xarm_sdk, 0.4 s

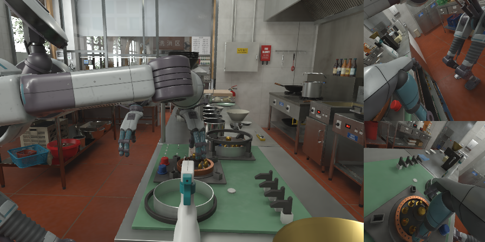R 677 154 113, 0 0 -100, 14 -99 0, 118, tips 21 -11 153, 33 127 154, 9 129 154. L 387 260 87, 0 0 -100, 12 99 0, 119, tips 21 37 138, 30 -151 138, 6 -152 139. Camera 530 -849 466, 8 97 -22, 100 -9 1
right.set_servo_cartesian([676.9, 153.8, 112.8, 180.0, 0.0, 7.8])
right.set_gripper_position(845)
right.move_thumb(21.0, -10.7, 152.6)
right.move_index(33.2, 127.1, 154.0)
right.move_middle(9.3, 129.0, 154.4)
left.set_servo_cartesian([387.0, 260.1, 87.2, -179.8, -0.2, 173.1])
left.set_gripper_position(850)
left.move_thumb(20.9, 37.4, 138.0)
left.move_index(29.7, -151.4, 138.0)
left.move_middle(6.3, -152.5, 138.8)

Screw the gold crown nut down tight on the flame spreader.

right.set_servo_cartesian([676.8, 156.3, 110.4, 179.3, -0.1, 7.8])
right.set_gripper_position(616)
right.move_thumb(21.2, 7.3, 153.2)
right.move_index(33.1, 108.8, 154.5)
right.move_middle(9.2, 112.0, 154.4)
left.set_servo_cartesian([386.9, 260.3, 87.2, -179.8, -0.2, 173.1])
left.move_thumb(21.0, 37.5, 137.9)
left.move_middle(6.3, -153.0, 138.5)
